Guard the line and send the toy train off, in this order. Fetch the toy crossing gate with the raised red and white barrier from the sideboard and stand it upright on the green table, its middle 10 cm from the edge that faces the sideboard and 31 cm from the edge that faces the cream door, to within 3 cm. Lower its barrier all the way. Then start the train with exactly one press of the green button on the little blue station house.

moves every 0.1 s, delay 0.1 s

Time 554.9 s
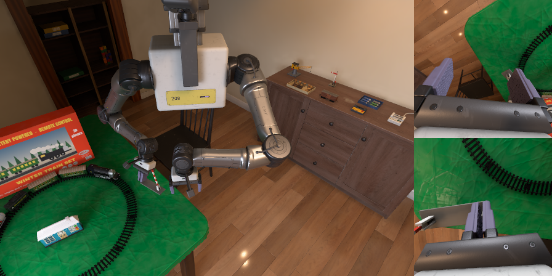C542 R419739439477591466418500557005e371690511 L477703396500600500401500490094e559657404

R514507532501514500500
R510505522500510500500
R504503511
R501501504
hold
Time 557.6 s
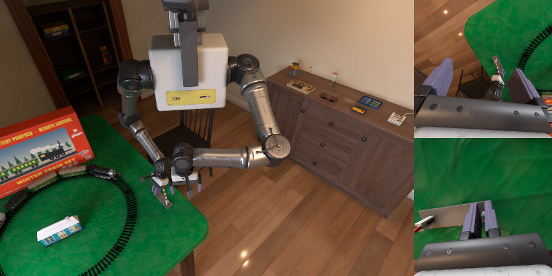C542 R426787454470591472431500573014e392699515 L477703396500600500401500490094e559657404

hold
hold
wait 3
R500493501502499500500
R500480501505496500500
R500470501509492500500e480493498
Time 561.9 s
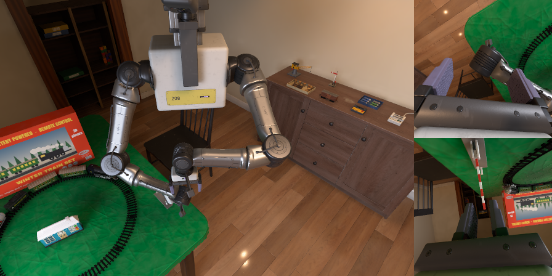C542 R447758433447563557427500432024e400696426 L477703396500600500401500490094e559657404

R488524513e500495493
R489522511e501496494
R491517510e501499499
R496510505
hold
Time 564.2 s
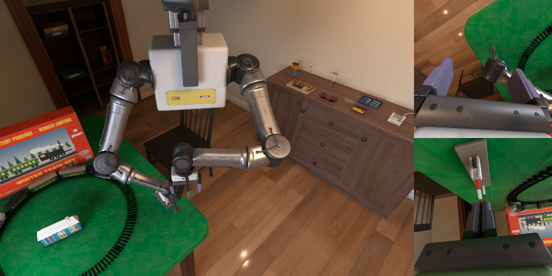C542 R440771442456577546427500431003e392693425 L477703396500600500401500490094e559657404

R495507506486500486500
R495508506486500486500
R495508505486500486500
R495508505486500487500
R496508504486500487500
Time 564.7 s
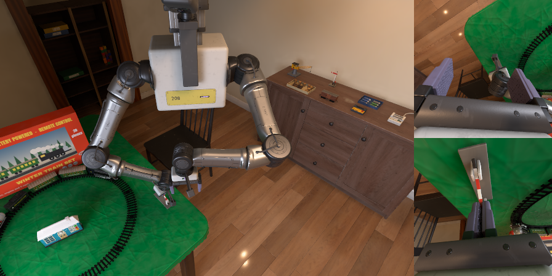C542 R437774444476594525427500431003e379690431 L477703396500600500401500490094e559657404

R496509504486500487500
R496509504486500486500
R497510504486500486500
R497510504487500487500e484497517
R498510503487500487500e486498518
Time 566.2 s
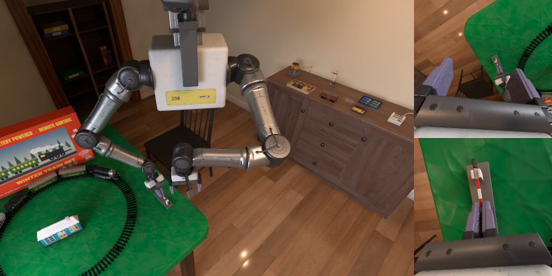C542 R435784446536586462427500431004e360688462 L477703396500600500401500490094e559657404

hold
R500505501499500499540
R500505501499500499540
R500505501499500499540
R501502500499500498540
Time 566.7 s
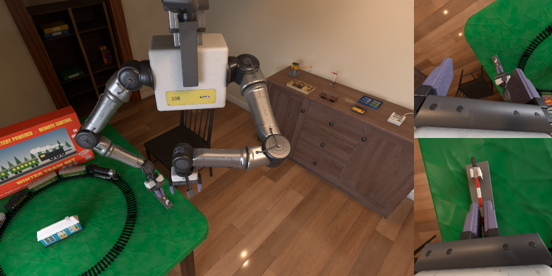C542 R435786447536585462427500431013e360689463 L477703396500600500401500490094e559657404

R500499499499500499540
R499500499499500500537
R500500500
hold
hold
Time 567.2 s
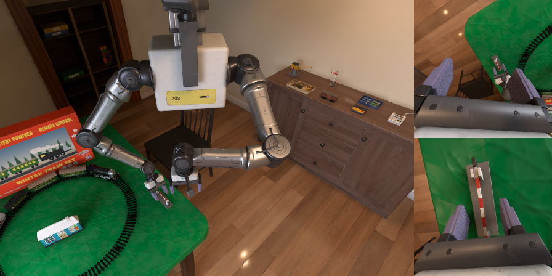C542 R435786447537585461427500431058e360689463 L477703396500600500401500490094e559657404

hold
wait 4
R500498500500501500500
R498487502502504501500
R496474503503507501500e488488496
R495465503504512502500
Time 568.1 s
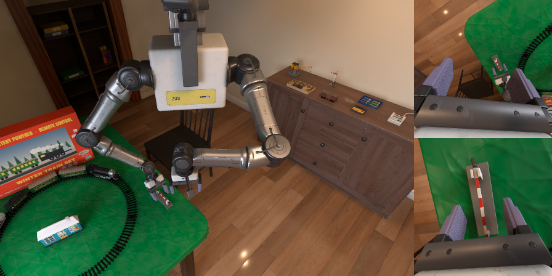C542 R435784447535585461426500433064e359688464 L477703396500600500401500490094e559657404

R495463502506516503500
R495466501507517503500
R493471497507517503500
R486477493506518503500
R479482489506518503500
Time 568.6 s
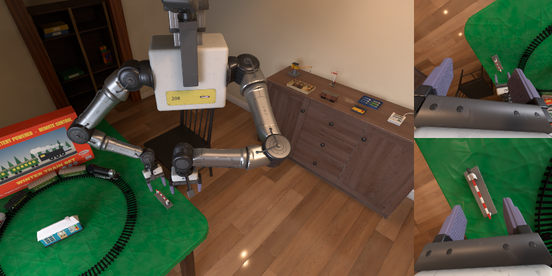C542 R432766447521590463411502455064e353681463 L477703396500600500401500490094e559657404

R470488484507518503500e487482492
R465493479507518503500e486479489
R462495476507518503500
R461495477507518503500
R461495477506517503500
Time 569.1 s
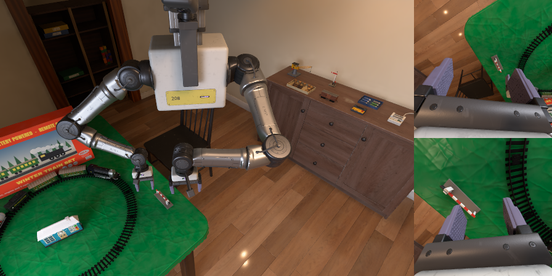C542 R417760439505595470401501486064e346672460 L477703396500600500401500490094e559657404

R462495477506517504500
R462495478507518504500
R462495478507518503500
R461495478507517503500
R462495477507517503500
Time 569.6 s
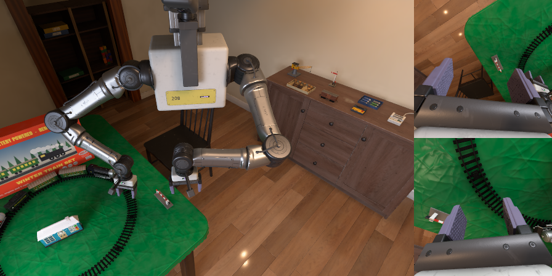C542 R396757427492598483402495518064e340661457 L477703396500600500401500490094e559657404

R462495478507518503500
R462495478506518503500
R462494478506518504500e497487491
R462495478507517504500
R461496477507517503500
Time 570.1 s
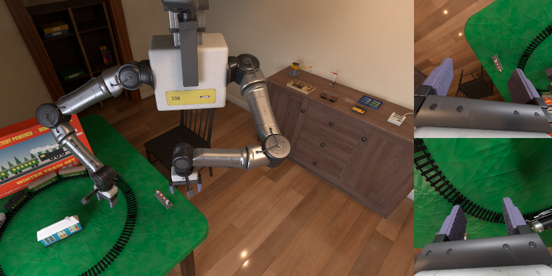C542 R376755416483599499413486547064e337653454 L477703396500600500401500490094e559657404

R461498478507518503500
R460501476507518503500
R459504475507517503500
R458506475506517503500
R459506476506517504500
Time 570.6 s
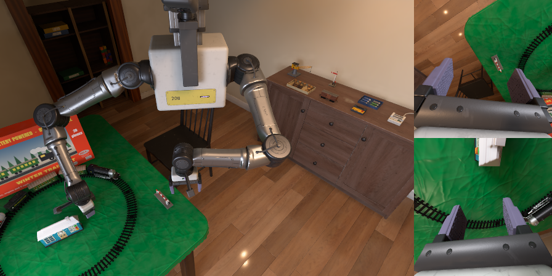C542 R355754404481597517433474569064e338653449 L477703396500600500401500490094e559657404

R467506480505513503500
R478504486504509502500
R488503494
hold
hold
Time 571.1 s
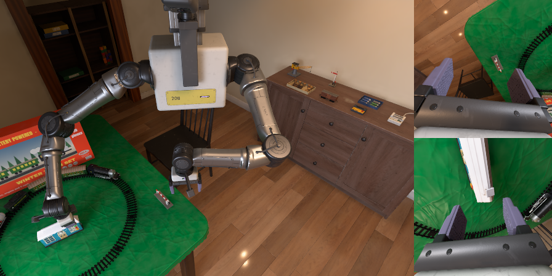C542 R340757395482594529450466579064e343659443 L477703396500600500401500490094e559657404

hold
R503508504
R505517509
R503526513
R498528512
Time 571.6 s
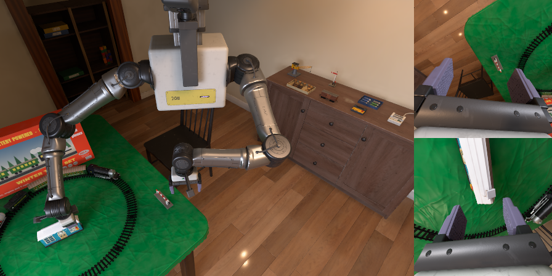C542 R341760397482594529450466579064e344661443 L477703396500600500401500490094e559657404

R496526509
R496521506
R497517505
R497514505
hold
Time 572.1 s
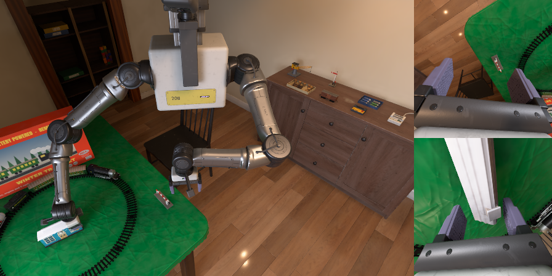C542 R340772401482594529449466579064e349669443 L477703396500600500401500490094e559657404

hold
R500500499
hold
hold
R500500500500500500475
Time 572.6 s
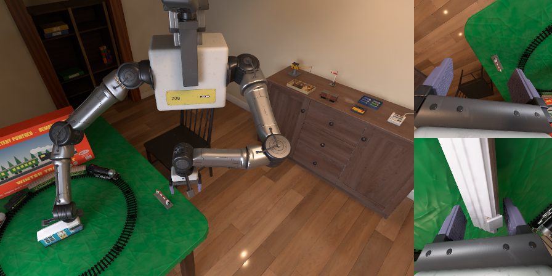C542 R339774402482594529449466579064e350670443 L477703396500600500401500490094e559657404

hold
hold
hold
hold
hold
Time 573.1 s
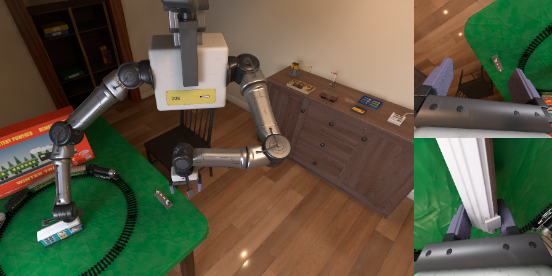C542 R339774402482594529449466579043e350670443 L477703396500600500401500490094e559657404

hold
R500500500500500500495
hold
hold
hold
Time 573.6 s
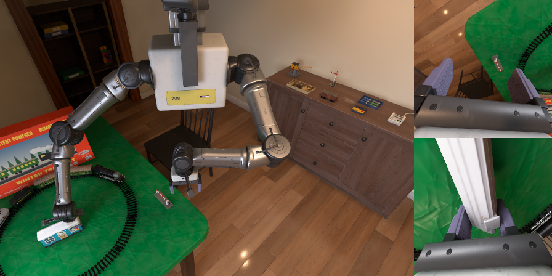C542 R339774402482594529449466579043e350670443 L477703396500600500401500490094e559657404

R500501501
hold
hold
hold
R500501501500500500524
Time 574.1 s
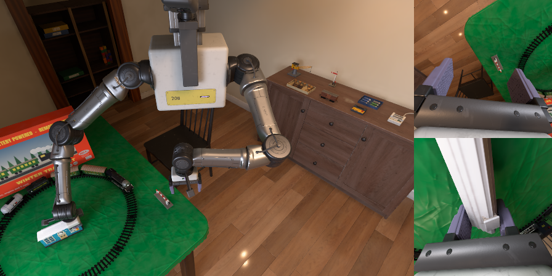C542 R339774402482594529449466579042e350670443 L477703396500600500401500490094e559657404

hold
hold
R500501500501500501500
hold
hold
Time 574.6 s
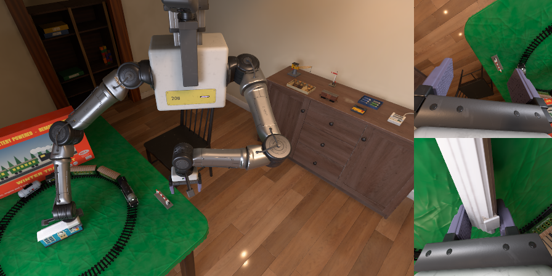C542 R339774402482594529450466579042e350670443 L477703396500600500401500490094e559657404

R500501501
hold
hold
hold
hold
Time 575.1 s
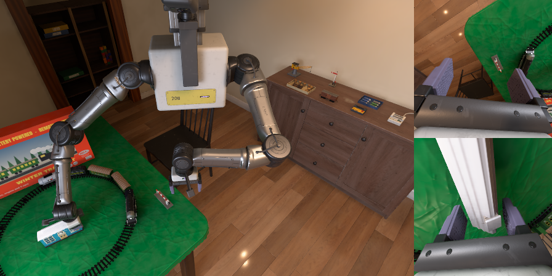C542 R339774402481594529450466579066e350670443 L477703396500600500401500490094e559657404

hold
hold
hold
hold
hold
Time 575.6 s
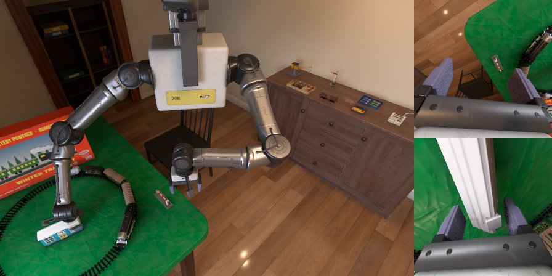C542 R339774402481594529450466579066e350670443 L477703396500600500401500490094e559657404

R501496499
R503486496e492488498
R504474492
R506462488
R508454487
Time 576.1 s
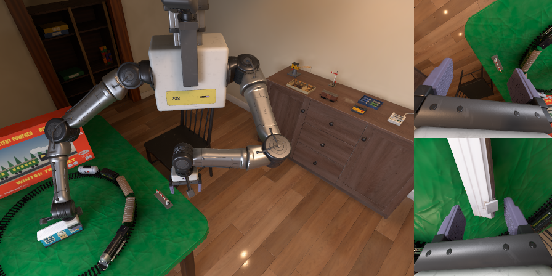C542 R341767400481594529450466579066e347666443 L477703396500600500401500490094e559657404

R509451487
R507455488
R505465491
R504477495
R502489498
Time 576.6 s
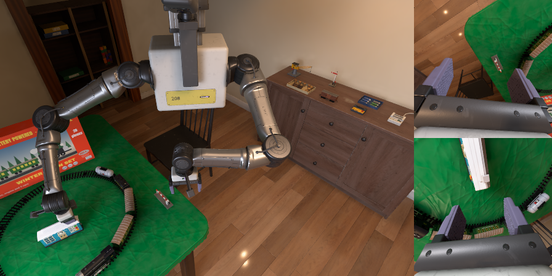C542 R344745394481594529450466579066e340653444 L477703396500600500401500490094e559657404

hold
hold
hold
hold
hold
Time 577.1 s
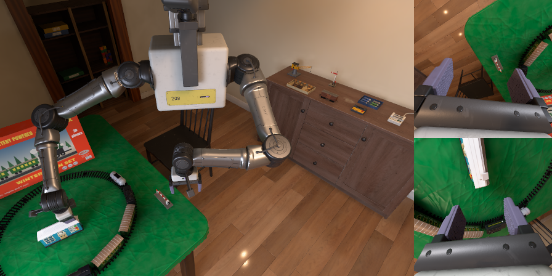C542 R345744394481594529450466579066e339651445 L477703396500600500401500490094e559657404

hold
hold
hold
hold
hold
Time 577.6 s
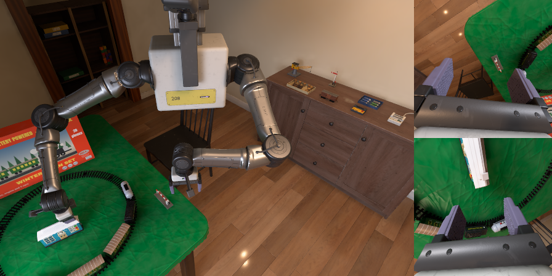C542 R345744394481594529450466579066e339652445 L477703396500600500401500490094e559657404

hold
hold
hold
hold
hold
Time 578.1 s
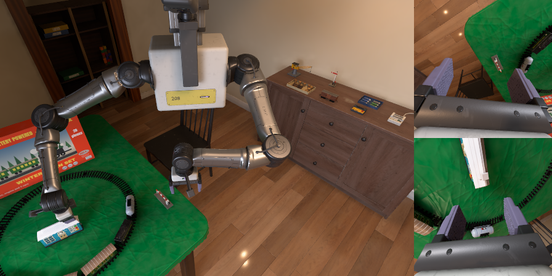C542 R345744394481594529450466579066e339652445 L477703396500600500401500490094e559657404

hold
hold
hold
hold
hold
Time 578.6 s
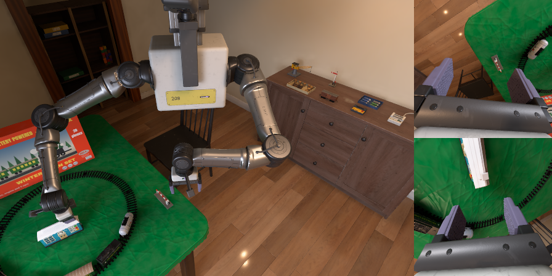C542 R345744394481594529450466579066e339652445 L477703396500600500401500490094e559657404

hold
hold
hold
hold
hold
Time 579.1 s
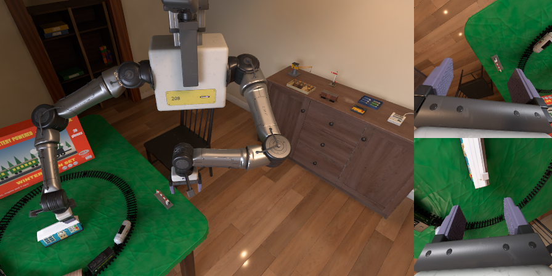C542 R345744394481594529450466579066e339652445 L477703396500600500401500490094e559657404

done
